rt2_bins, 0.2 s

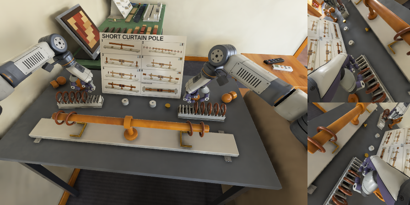R 602 -138 83, 0 -31 -95, 0 95 -31, 9, tips 17 30 106, 18 64 108, 7 43 74, -10 40 66, -22 39 59. L 621 392 83, -4 30 -95, -12 94 31, 10, tips 17 -29 107, 18 -64 108, 6 -44 74, -10 -40 66, -22 -39 60. Base. Camera 129 8 558, 69 7 -72, 10 -100 0

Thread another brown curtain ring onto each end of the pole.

0 128 128 117 128 128 128 231 128 128 128 128 128 128 128 128 128 128 128 128 128 128 128 128 128 119 128 128 128 230 128 128 128 128 128 128 128 128 128 128 128 128 128 128 128 128 128 128
